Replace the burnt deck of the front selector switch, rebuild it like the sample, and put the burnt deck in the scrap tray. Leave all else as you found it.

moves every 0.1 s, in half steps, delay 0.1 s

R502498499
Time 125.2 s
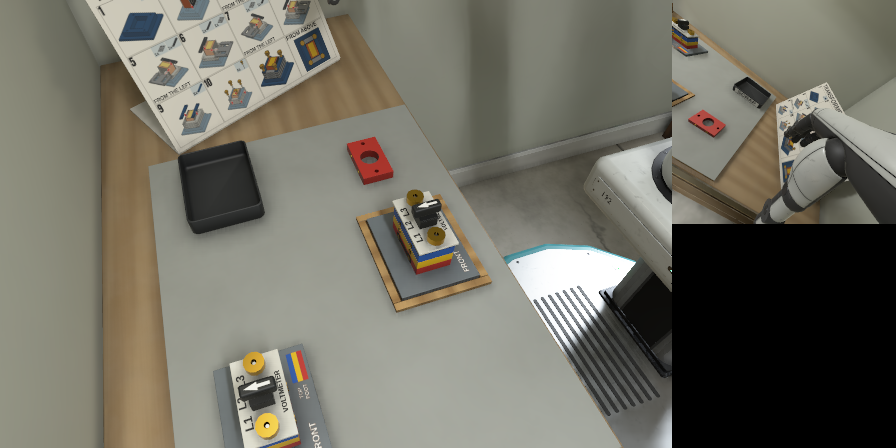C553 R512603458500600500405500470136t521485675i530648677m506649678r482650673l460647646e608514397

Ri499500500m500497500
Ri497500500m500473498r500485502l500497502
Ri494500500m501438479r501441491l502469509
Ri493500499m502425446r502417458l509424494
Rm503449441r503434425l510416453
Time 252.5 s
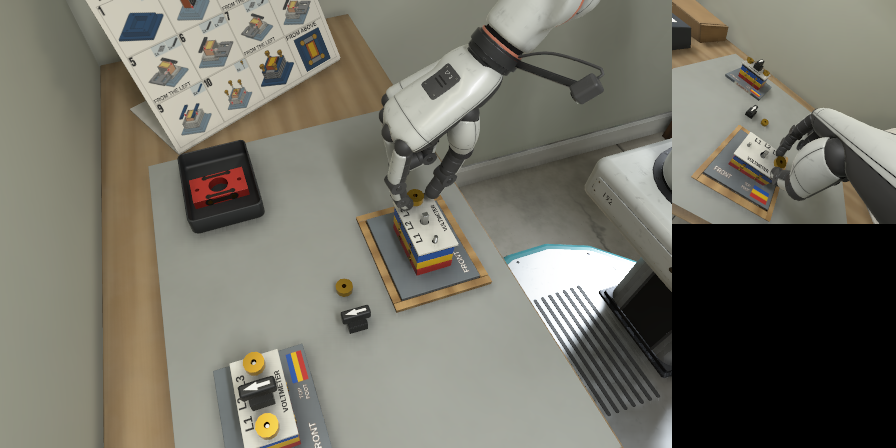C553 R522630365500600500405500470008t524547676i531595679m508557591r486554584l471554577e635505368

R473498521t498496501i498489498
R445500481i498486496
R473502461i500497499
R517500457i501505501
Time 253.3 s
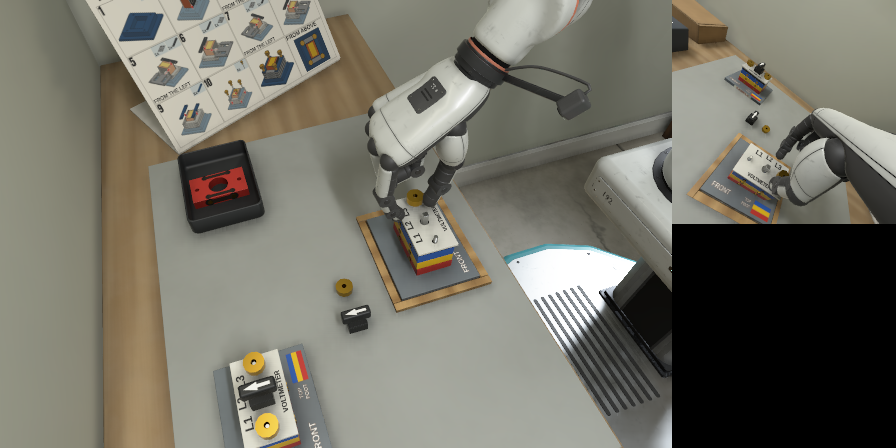C553 R521630356500600501405501470009t523543676i529589678m508557591r486554584l471554577e635505368

R529498541t502509498
R487500542t498498501
R480500550t496492503i500499500
R496500554t497493502i499493499
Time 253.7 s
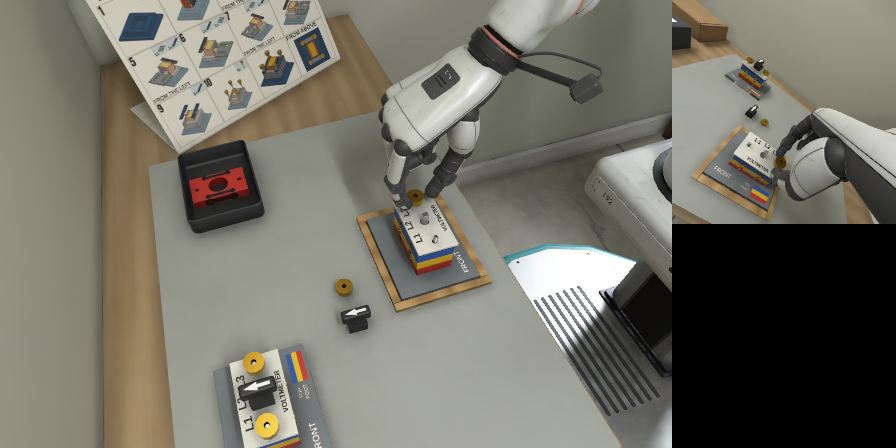C553 R522630365500600500405500470007t523547676i530595679m508557591r486554584l471554577e635505368

R473500521i499488498
R442500484i499486496
R452500476t500499500i500499499
R482500489i501506501
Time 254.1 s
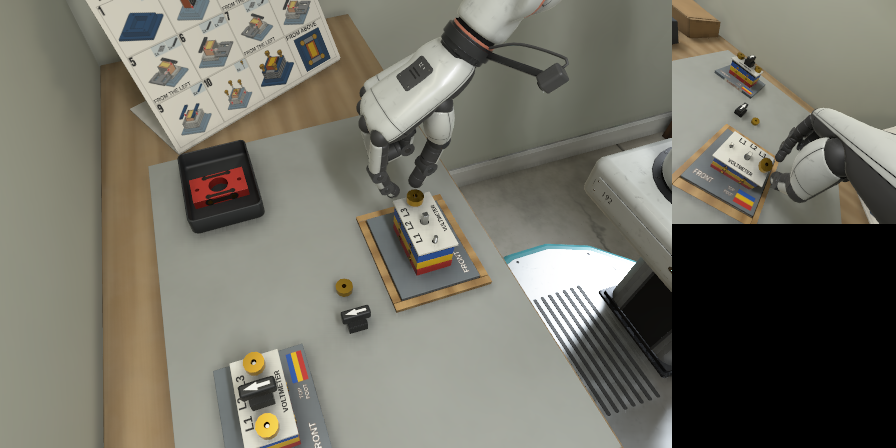C553 R514630366501600500405501470005t522544677i529582676m508557591r486554584l471554577e627505369

Ri501507502
Ri500504501
R503498498
R521498484
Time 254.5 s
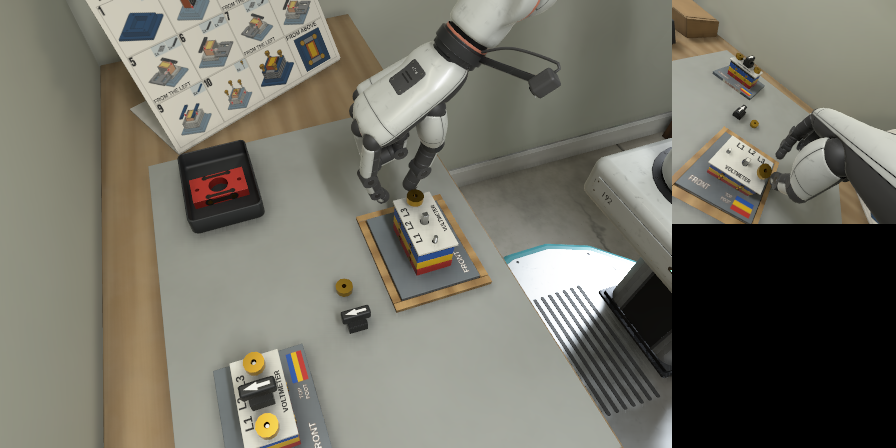C553 R514630365500600500405500470009t522543677i530589678m508557591r486554584l471554577e627505369

R537498467
R524498449
R506500445t507502500
R524500479t510512498
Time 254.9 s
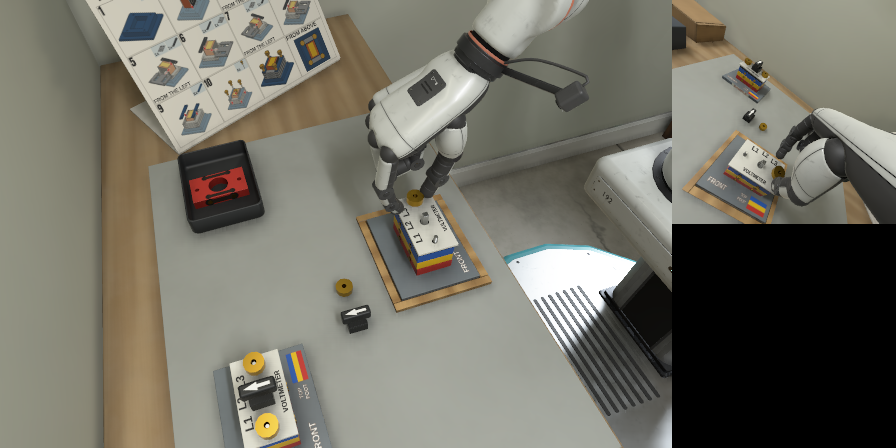C553 R519630357500600500405500470016t520536678i530589678m508557591r486554584l471554577e633505368

R551498521t507519496
R529498541t502508498
R487500542t497497501
R480502550t496492502
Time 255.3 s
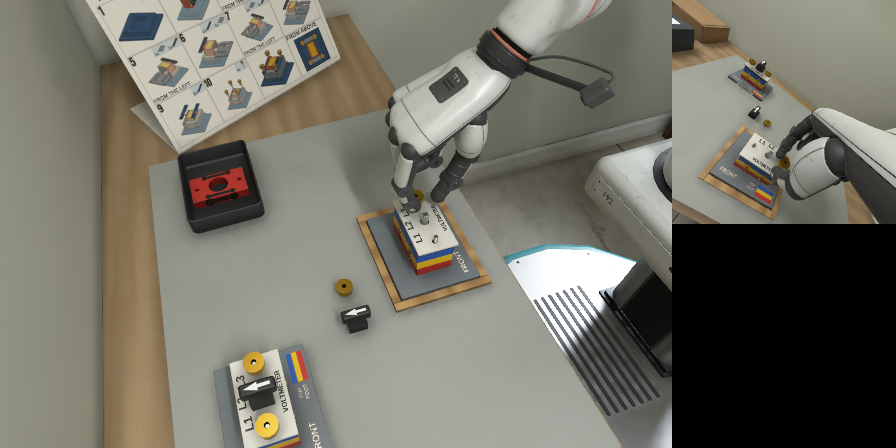C553 R523629362499600500405499470004t525550675i530593679m508557591r486554584l471554577e637505368

R496502554i499495499
R473500521i499490498
R445500481t499498500i499487497
R471502462i500497499
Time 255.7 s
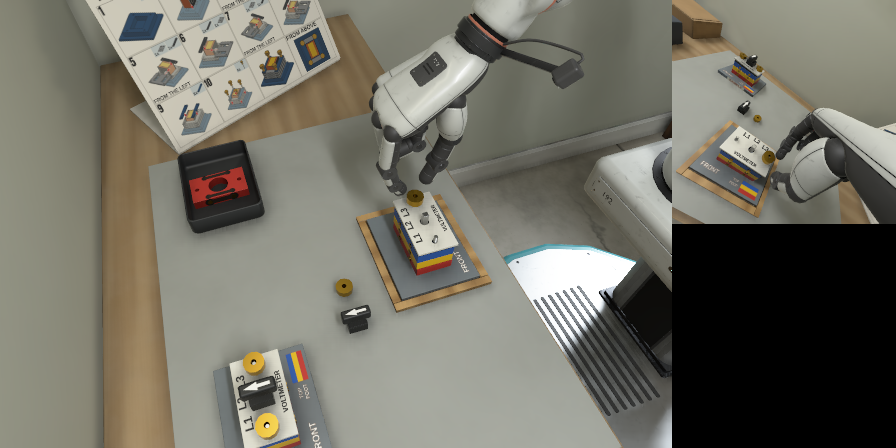C553 R519629367500600500405500470007t522544677i529586677m508557591r486554584l471554577e633505368

R517500457t500499500i501504501
R521496449
R506496445t507503500i500504501
R527498479t510512499
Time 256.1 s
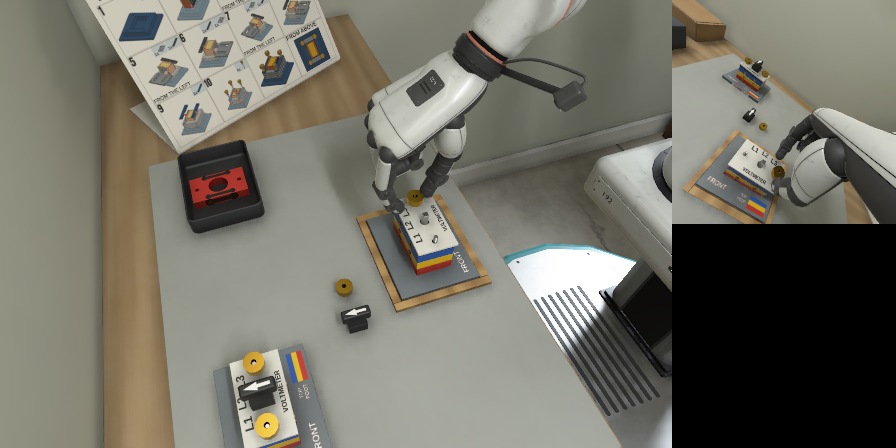C553 R519630358500600501405500470017t517535678i530588678m508557591r486554584l471554577e632505368

R553498520t508520496
R529500541t502510498
R487502542t498498500
R480502550t496492502
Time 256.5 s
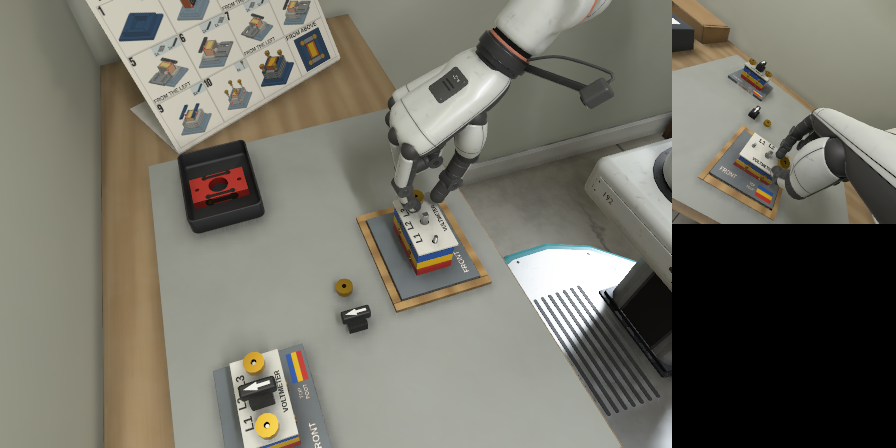C553 R525629361499600500405499470001t525552675i530591678m508557591r486554584l471554577e639505367

R496500554t497492502i499495499
R475498519i499490498
R445500481t499498500i499487497
R471502462i500497499
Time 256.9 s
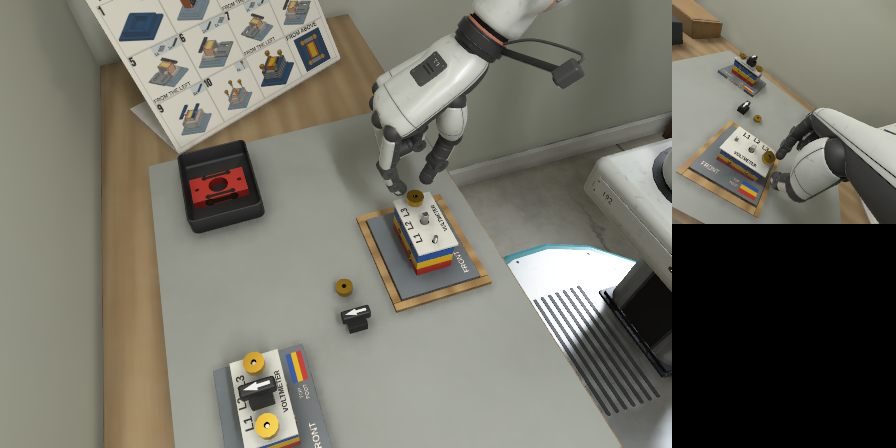C553 R517630366500600500405500470006t522543677i529584677m508557591r486554584l471554577e630505369

R517502457i501504501
R521496449i501506501
R506496445t507502500i500504501
R526498478t510511499
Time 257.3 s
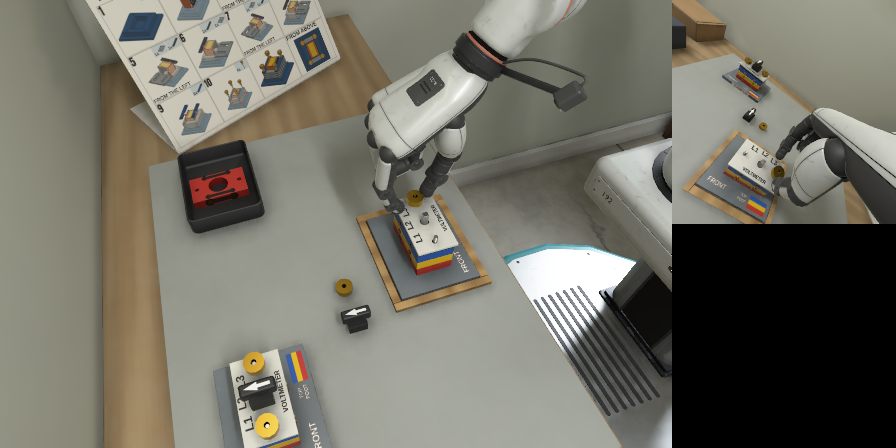C553 R519630357500600501405500470016t519535678i530589678m508557591r486554584l471554577e632505368

R553500520t509520496
R529500541t503510498
R484500542t498498500
R480500550t496492502
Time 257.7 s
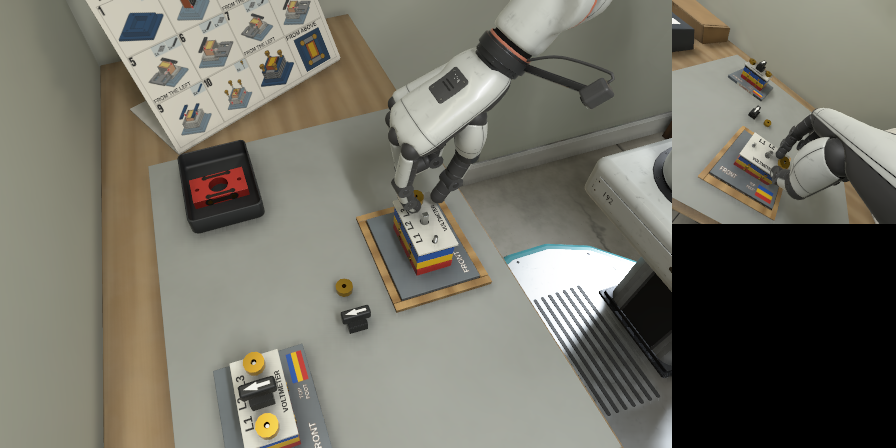C553 R523629362499600500405499470003t525551675i530593679m508557591r486554584l471554577e637505368

R496500554t497493502i499495499
R475500519t498496501i499490497
R445500481i500487496
R473502461i500498500
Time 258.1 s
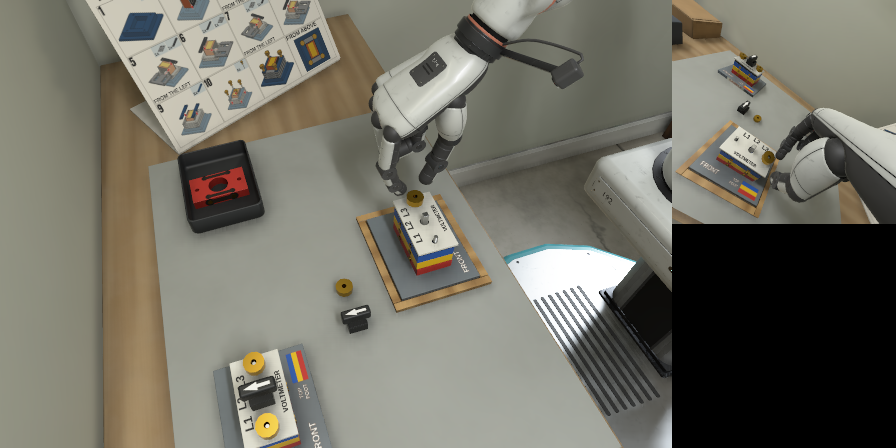C553 R519629367500600500405500470007t522544677i529586677m508557591r486554584l471554577e633505368

R517502457i501504502
R521498449i500506502
R506496445t508501500
R527498477t512509498i500502500
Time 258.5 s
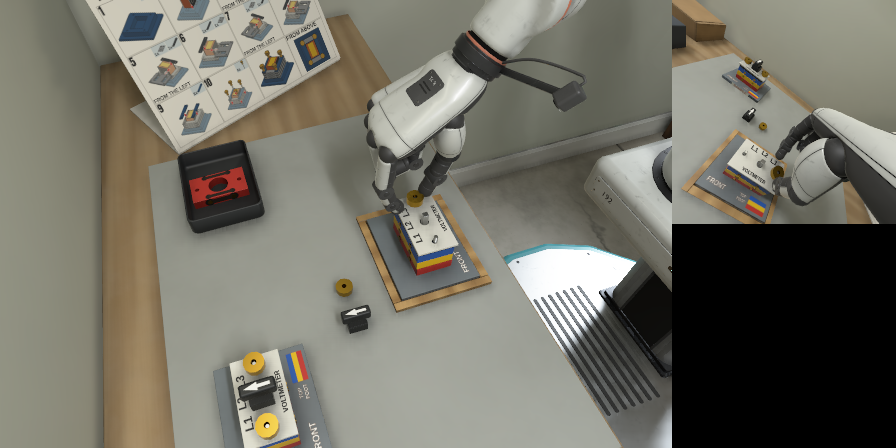C553 R519630357500600501405500470018t517534678i530589678m508557591r486554584l471554577e632505368

R555498519t512520495
R530500540t503509498
R484500542t497499501
R480502550t495493502
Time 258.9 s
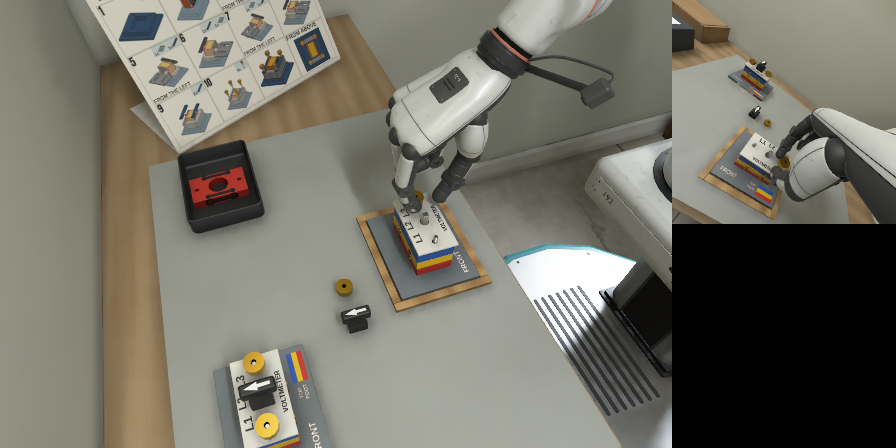C553 R525630361500600499405499470002t526551674i531590678m508557591r486554584l471554577e639505367

R494500558i498498500
R473500521t498496501i497491498
R444500480i498487497
R473502461i500496499
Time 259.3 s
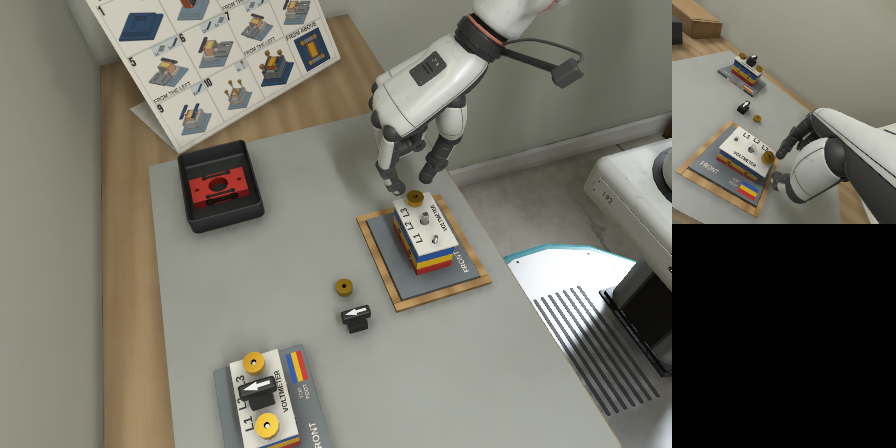C553 R519629367500600499405500470008t522543676i528587678m508557591r486554584l471554577e633505368

R517502457i501503501
R521498449t502500500i501506501
R506496445t507503500i501504501
R529498475t515510499
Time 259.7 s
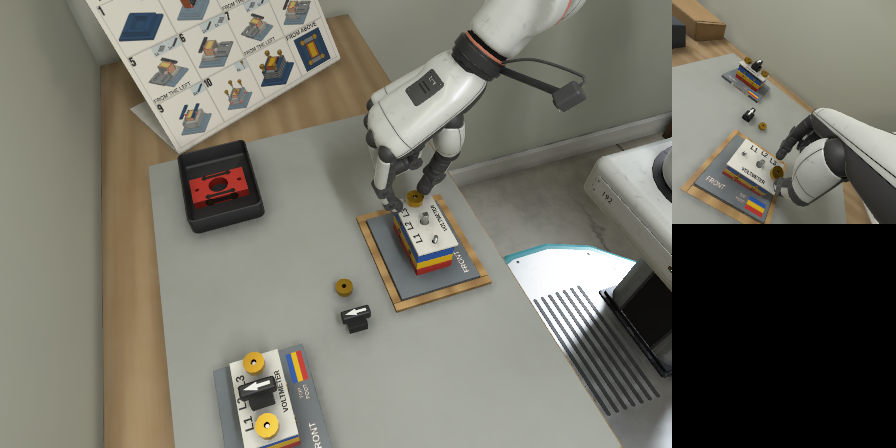C553 R519629358500600501405500470019t510533677i529589678m508557591r486554584l471554577e632505368

R555500513t520523496
R529500538t508515497
R487502542t498499500
R480502550t494491502
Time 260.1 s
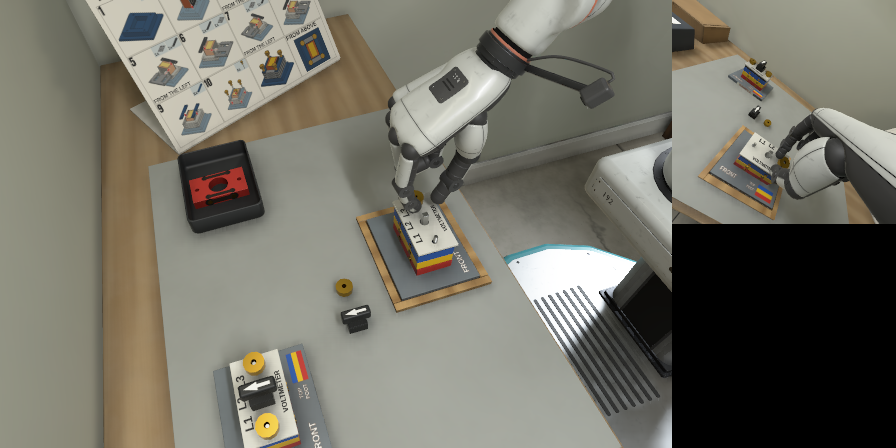C553 R524630361500600499405500469000t528553674i531589678m508557591r486554584l471554577e637505368

R491500557t494491502
R471500527t497495501
R443500485i500497499
R449500476i500501500
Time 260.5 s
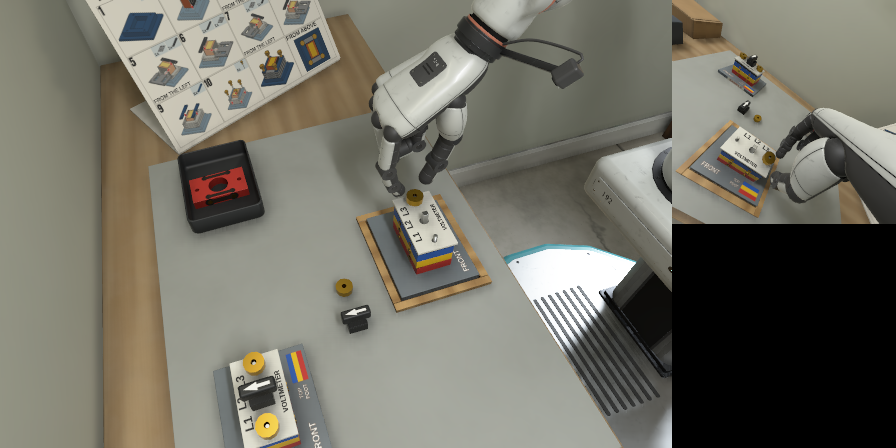C553 R517630367500600500405500470009t522544676i530590678m508557591r486554584l471554577e629505369

hold
Rt500499500
Rt500499501
hold
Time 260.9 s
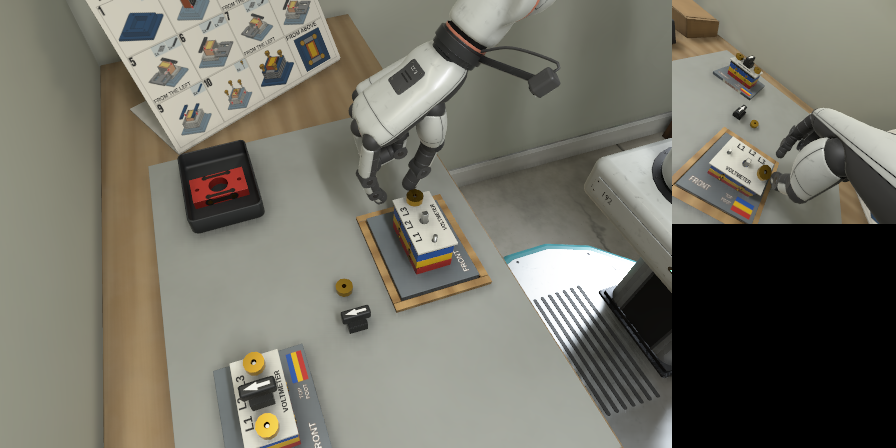C553 R514630365500600500405500470010t521543676i530592678m508557591r486554584l471554577e627505369

Rt500499501
R512500493
R531502479t500499500
R533502460t502499499
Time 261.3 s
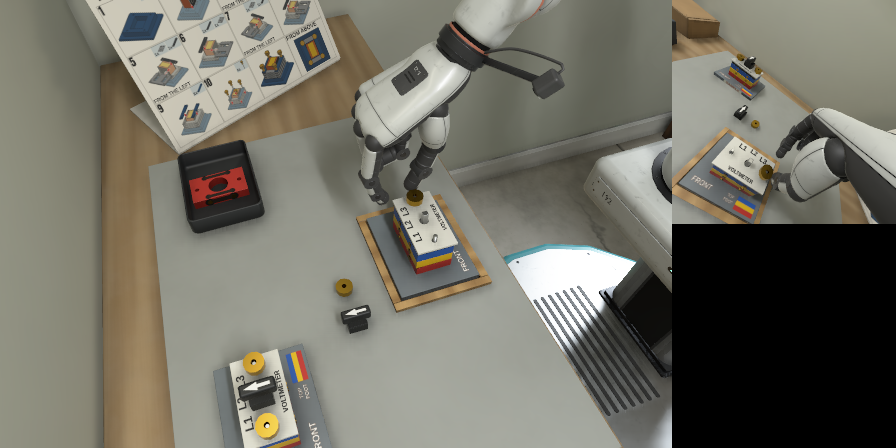C553 R517630364500600500405500470010t517543677i530592678m508557591r486554584l471554577e630505368

R512500443t506500499
R514500459t513504498
R546500500t516518496
R547500532498502501500t510519496
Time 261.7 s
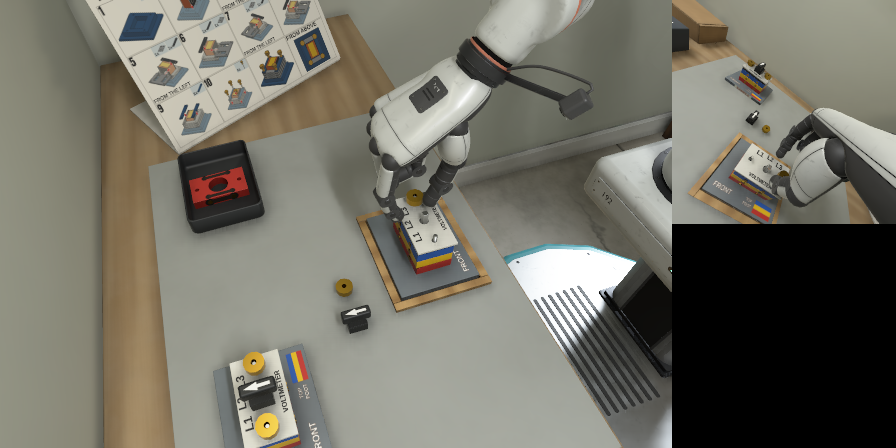C553 R523630358500600501405500470008t525545675i530592678m508557591r486554584l471554577e637505368

R504500542t500503501
R478502544t494494503
R490500556t493491503
R489498538i499498499
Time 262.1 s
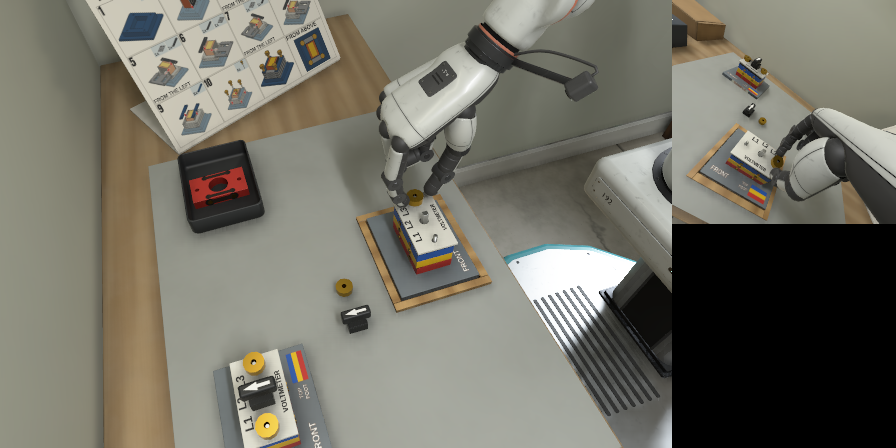C553 R523630367500600500404499470009t523546676i530596679m508557591r486554584l471554577e636505367

R453498498i499497499
R450500468i499500500
R499502458i500501500
R535500461501492502500
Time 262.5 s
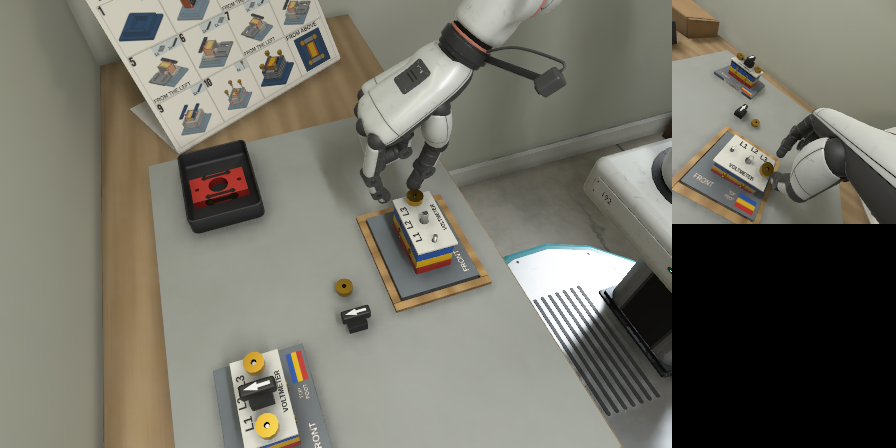C553 R517630364500600501404500470011t517543677i529593678m508557591r486554584l471554577e630505368

R539498458498478501500t505501500
R522500473497468500500t510503499
R502504509499466498500t507506498
R494504525497474500500t501501500
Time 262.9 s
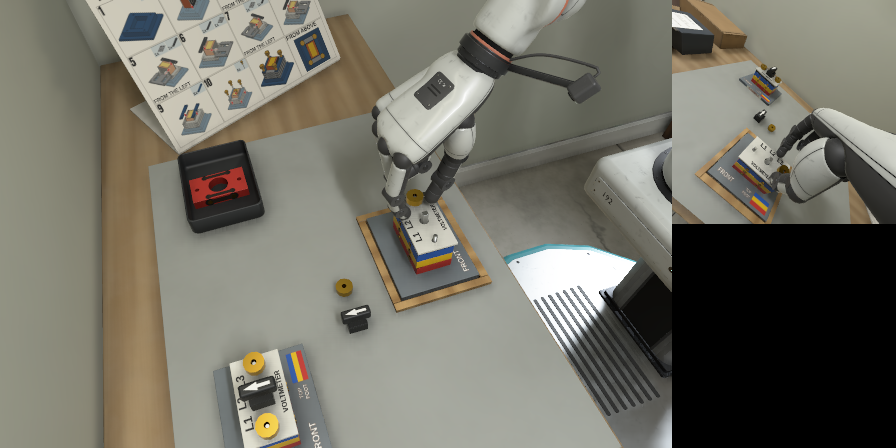C553 R522630360500600501413500451009t525545676i529593678m508557591r486554584l471554577e631505368

R495502516497488500500t497498501
Rt494496501
Rt495497501
Rt497498501
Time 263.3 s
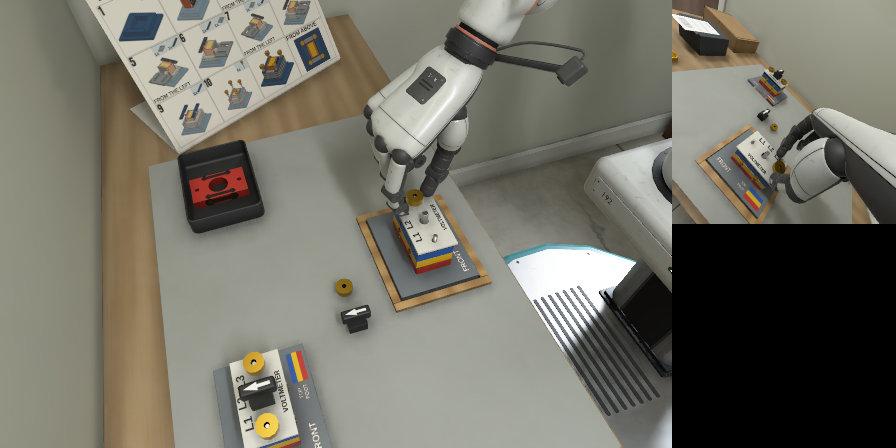C553 R521630361500600500415500447013t521541677i529593678m508557591r486554584l471554577e628505369

Rt501507500i492500500m501504515r500504510l499501508
Rt502509499
R503500500500508500500t501509499i494498500
R503500500500522500500t501502499i499495500
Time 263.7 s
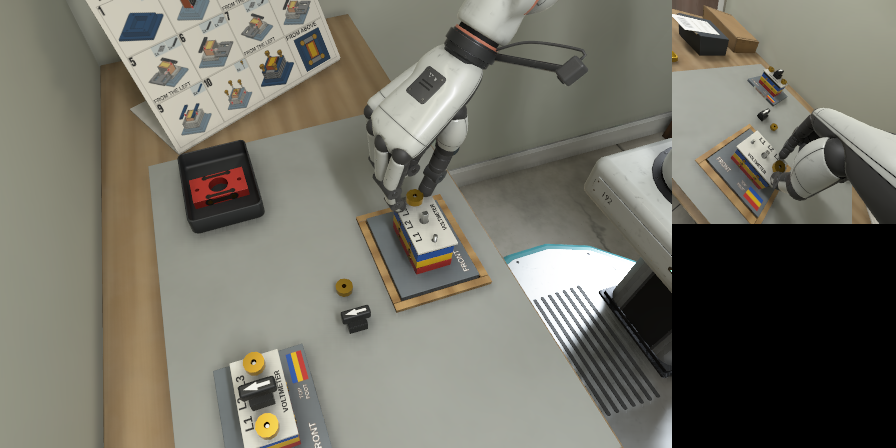C553 R521630362500600500414500449011t520545677i522594678m509561605r486557593l470555584e629505369

R500500500501530502500i500494500m500501501
R500500500501532502500i500493499
R502500499500532500500i500494500
R502500499500532500500i500499500
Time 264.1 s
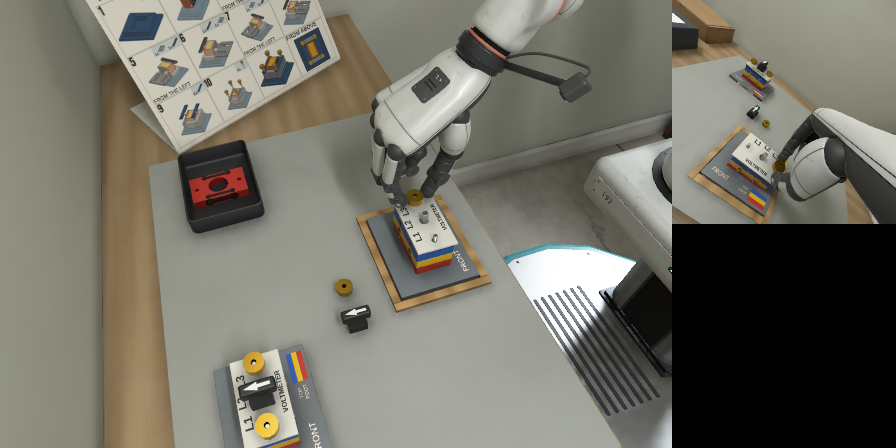C553 R521631362500600499405500470008t520545677i522587678m509562606r486557594l470555585e634505368

R503500500502528499500t502509498i501493498m500500498r500500499l500501499
R501500502503524500500t502517495i502486495m500499495r500500496l501501496
R500500500501522502500t503521494i503480493m500499495
R500500500500522500500m500500495r500500496l501501496
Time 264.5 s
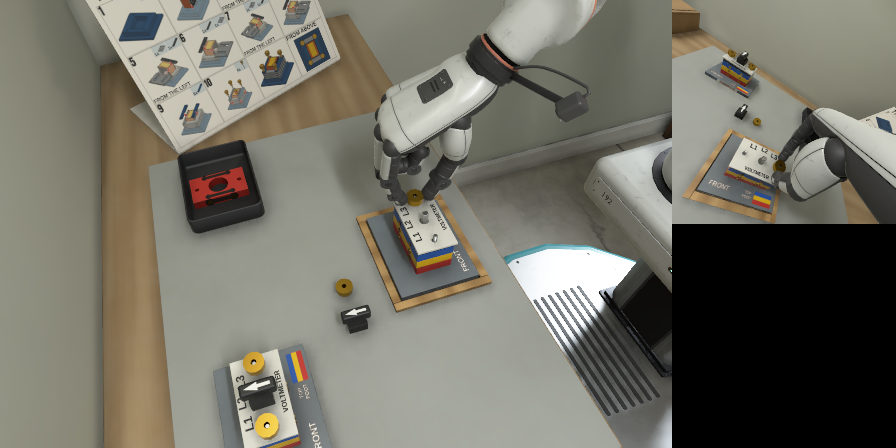C553 R521631362500600500401500489006t519546676i522586678m509561602r486557590l470556581e637505368

R500500500500520500500m500500495r500500496l501501496
R501500502500520500500t506520494m500500496r500500496
R501500502500520500500m500500496r499501496l500501497
R501500502500520500500m500500496r499501496l500501497
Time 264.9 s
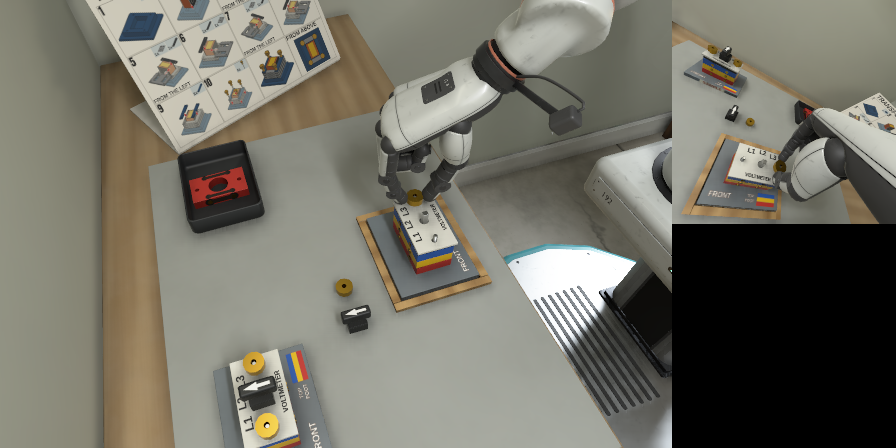C553 R521631362500600500400500504006t518546676i522586678m509562596r486558585l470557577e638505368

R501500502502522499500m500500496r500501496l500501497
R501500502502520499500t508520494m500500496r500501496l500501497
R501500502500516500500
R500498500500514500500m500501497r499502498
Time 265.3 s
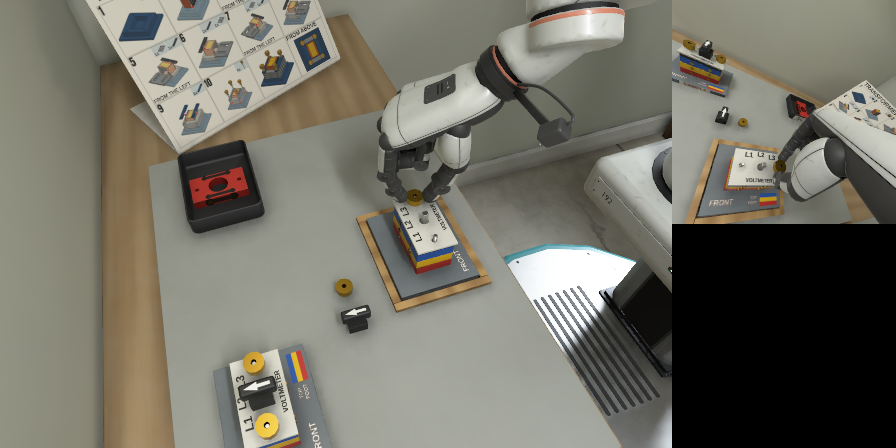C553 R521631362500600500402500517006t517547676i522586678m510562591r486559581l469559573e638505369

R500498500500512500500
R500500500500510500500
R500498500500510500500
R500498500502512499500t509520494m500501500r500501499l500501499
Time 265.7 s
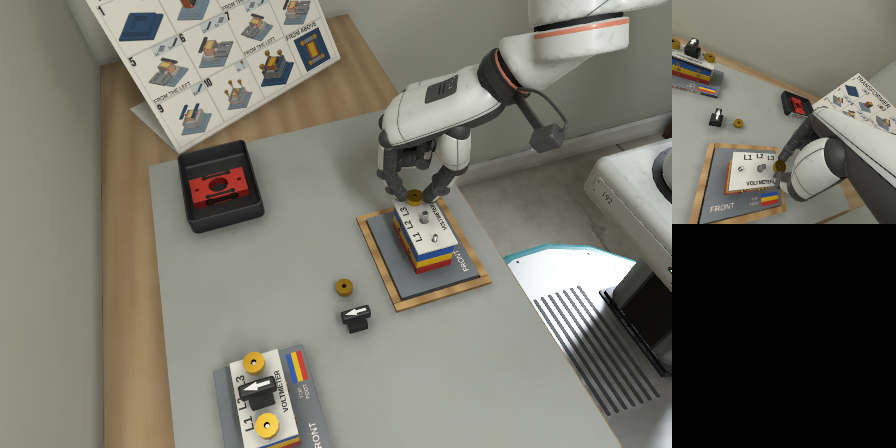C553 R521631362500600500403500525006t517547676i522585678m510563589r486560580l469559573e637505369

R500500500500512500500
R500498500500512500500
R500498500500512500500
R500500500500512500500
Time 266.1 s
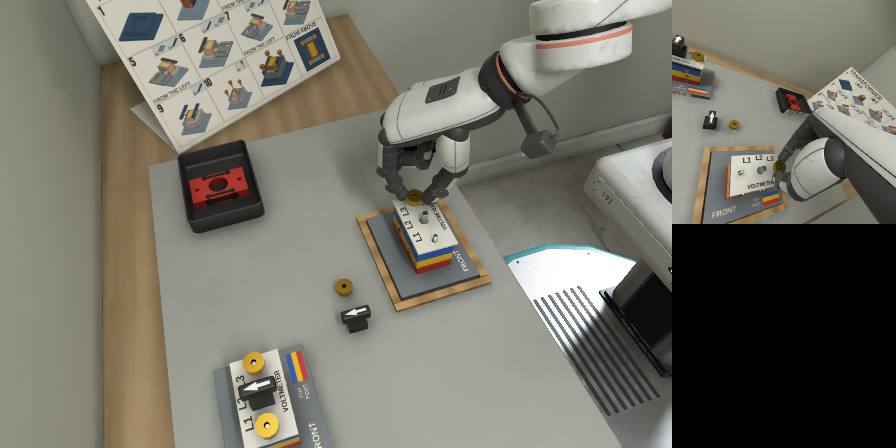C553 R521631362500600500405500532006t518547676i522585678m510564589r486561579l469560572e637505369

R500498500500510500500
R500498500500514500500
R500498500500522500500t509520494i502483494
R500500500500496500500
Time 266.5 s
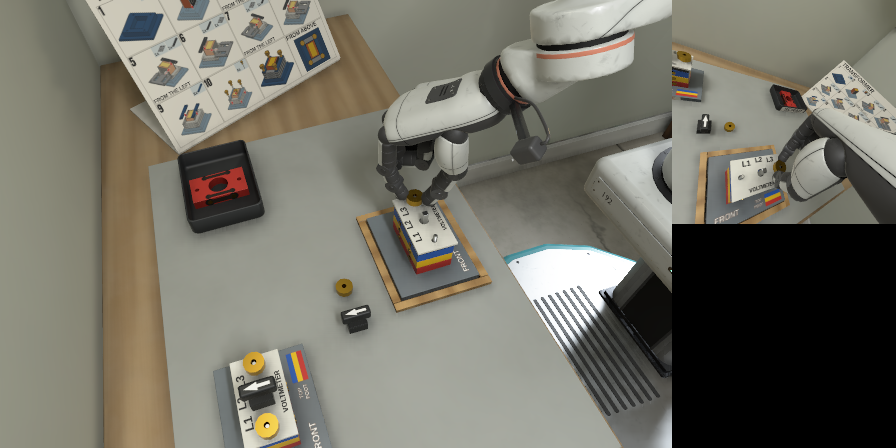C553 R521631362499600500410499543006t518547676i522585678m510564589r486561579l469560572e635505369

hold
R501498502
hold
hold
Rt505514496i502488496
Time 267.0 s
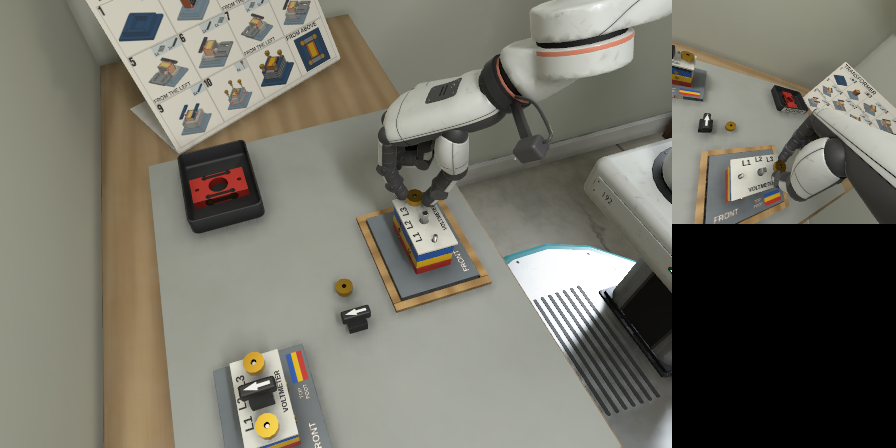C553 R521631362499600500407499537007t520547676i522585678m510564589r486561579l469560572e636505369

R500496500t501504499i500497499
Rt500499500i500501500
R500496500t500499500i500501500
R501494502t501498500i500501500
R501492502t501498500i500502500
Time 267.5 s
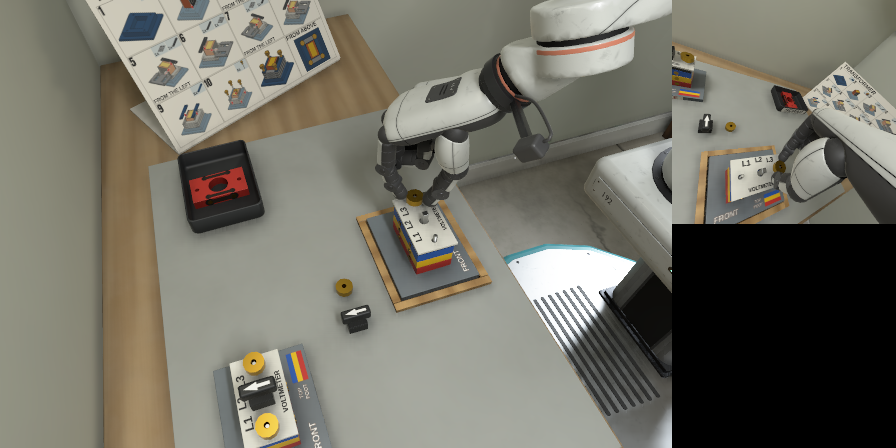C553 R521630362499600500407499538010t520544677i522588678m510564589r486561579l469560572e636505369

R500480500500498500500t501494500i500506500m500500503r500499502l500499502
R496466495500496500500t500492500i499509500m500497506r500499505l500499504
R480464480500488500500t501494500m499498510r500498505l501497508
R461474462500478500500m499500507r500498509l501498504
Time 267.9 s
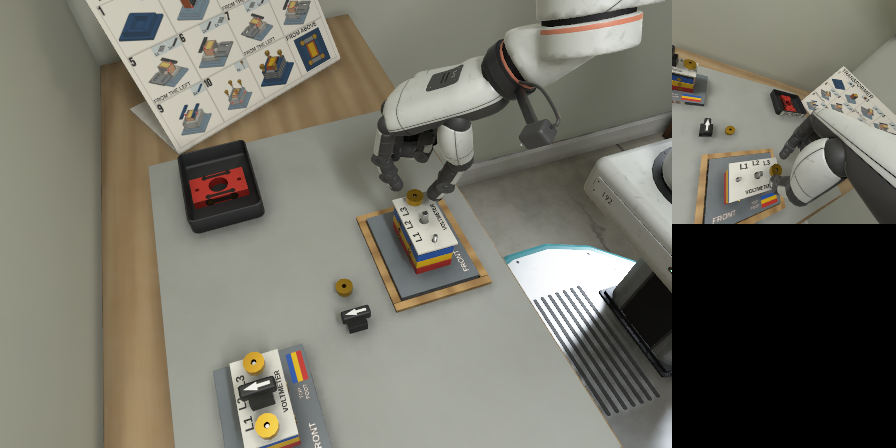C553 R520625361499600500406499535020t520537677i522595678m510562594r486559583l468559575e639505369

R446488448499470498500t501499500m500500504l502497505
R439496443499466498500m500500503r500501505l501498504
R438500442500464500500m500500503r500500503
R442502444498462501500m500500503r500500503l500500503
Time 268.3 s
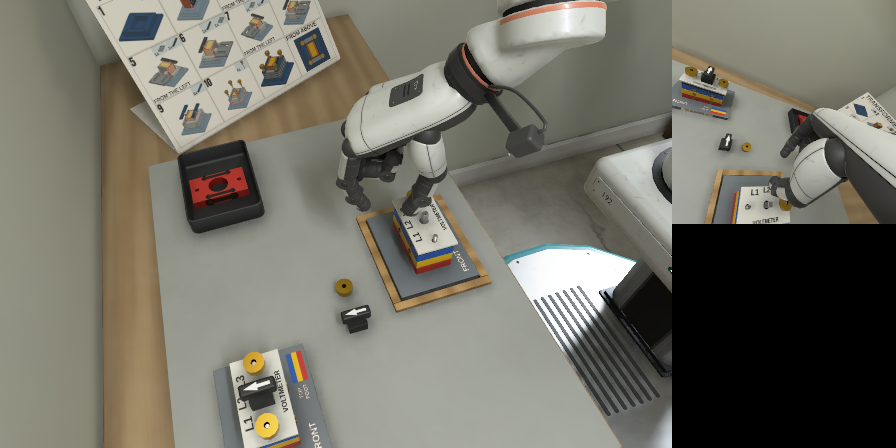C553 R507622347501600501400501509022t521536677i521598678m509561601r486558592l470555582e627505367

R444514447498462501500m500500503r500499502
R449526453497466502500m500500503
R466540465497470502500
R482546483497478502500
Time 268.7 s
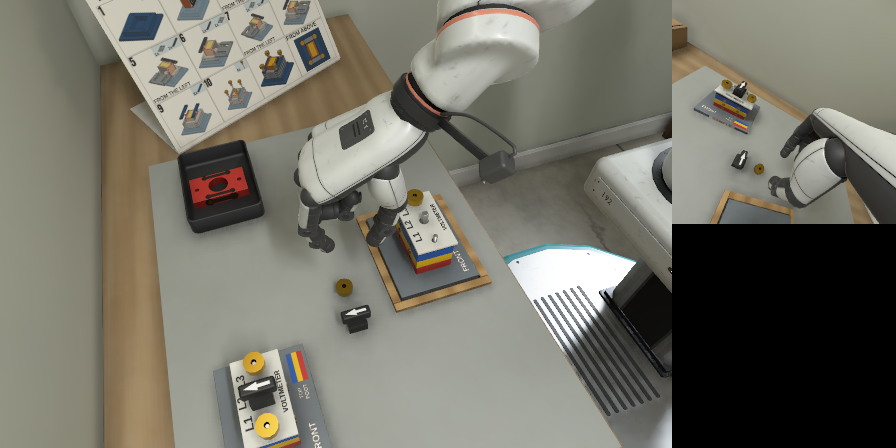C553 R496628337501600501401501483022t521536677i521598678m509561605r486557594l469555584e613507364

R491550492497482502500
R494548495497484502500
R499546498498490501500
R501534502498496501500
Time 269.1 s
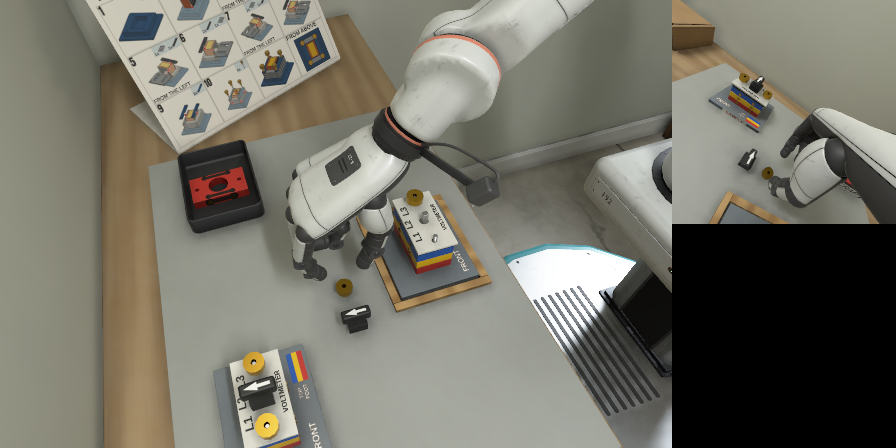C553 R495637336500600500404501472022t521536677i521598678m509561605r486557594l469555584e606509364

R504516502
hold
R503498500500500500500
hold
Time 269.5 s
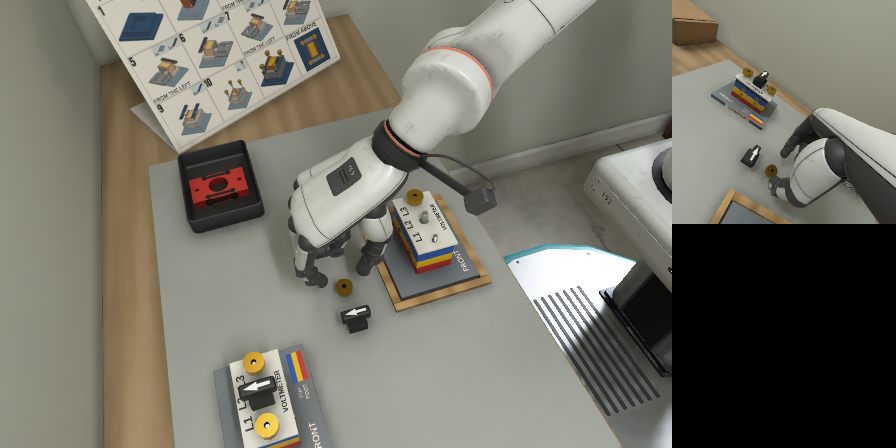C553 R495641336500600500404500471022t521536677i521598678m509561605r486557594l469555584e603510363

hold
R501498502
R500502500
R500512500
R502524499
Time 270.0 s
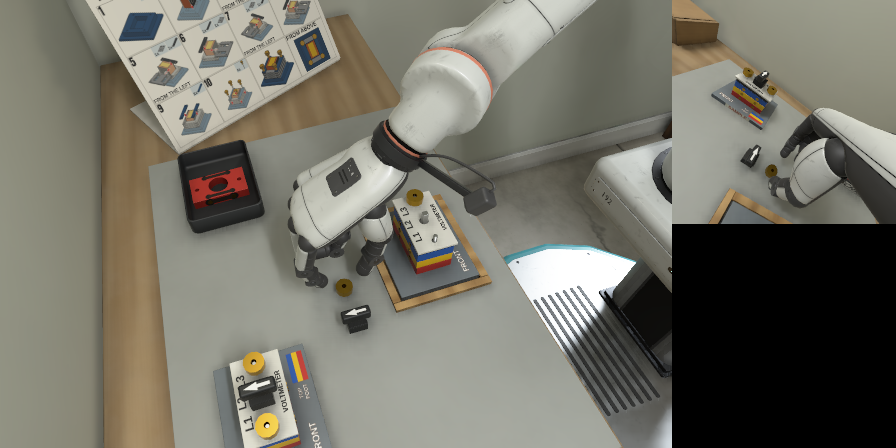C553 R495641336500600500404500471022t521536677i521598678m509561605r486557594l469555584e602511363

R503528500
R501526502
R501520502
R501512502
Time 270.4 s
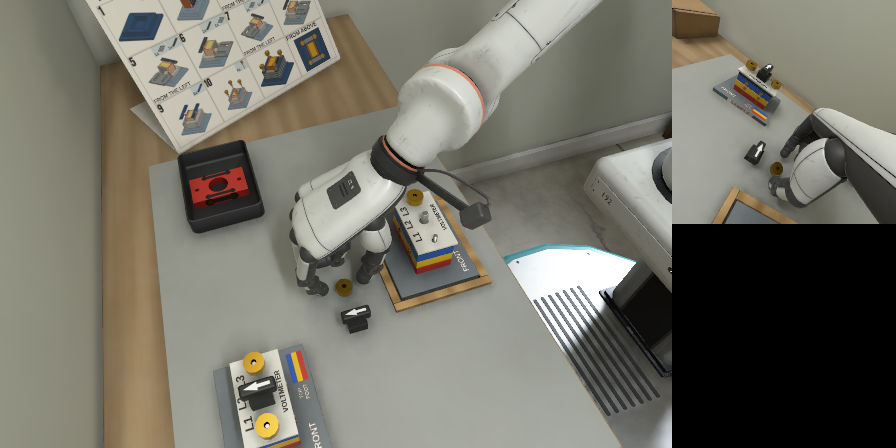C553 R495647336501600500404501471022t521536677i521598678m509561605r486557594l469555584e599512363

hold
hold
Rt500502500i500498500
Rt500505500i500496500
